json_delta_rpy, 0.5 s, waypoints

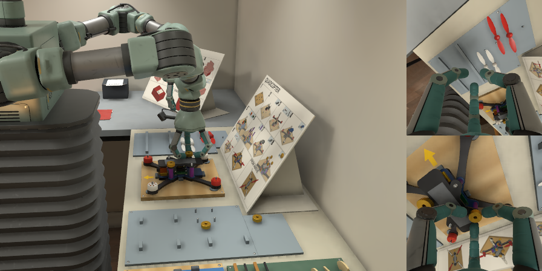R 470 32 57, 0 -1 -100, 85 53 0, 30, tips 0 -23 133, 20 12 132, -20 12 132. L 448 304 130, 0 0 -100, 100 -5 0, 25, tips 0 21 147, 18 -10 147, -18 -10 146. Base. Camera 364 -1097 572, 12 92 -37, 99 -12 2

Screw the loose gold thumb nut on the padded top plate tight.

{"right": {"position": {"x": 0.0, "y": 0.6, "z": 0.0}, "grip": 0.03, "thumb": {"thumb_x": 0.0, "thumb_y": 4.8, "thumb_z": -1.4}, "index": {"index_x": -4.9, "index_y": -2.8, "index_z": -2.1}, "middle": {"middle_x": 5.1, "middle_y": -2.6, "middle_z": -1.6}}, "left": {"position": {"x": -0.2, "y": 0.0, "z": 0.1}, "rotation": {"roll": 0.1, "pitch": 0.0, "yaw": 0.0}, "thumb": {"thumb_x": 0.0, "thumb_y": -0.3, "thumb_z": -0.2}, "index": {"index_x": 0.4, "index_y": 0.3, "index_z": -0.7}, "middle": {"middle_x": -0.2, "middle_y": 0.0, "middle_z": 0.0}}, "base": {"forward": 0.1, "left": 0.0, "turn_left": 0.0}}
